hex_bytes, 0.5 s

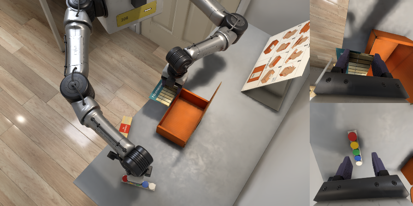R -8 956 207, 0 100 0, 22 0 97, 52. L 127 911 568, -2 100 -3, 88 0 -48, 59. Base. Camera 1893, 5 88 47, 100 -6 0

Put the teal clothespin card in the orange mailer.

80080080080080080071D8008008008008008007949738807A1
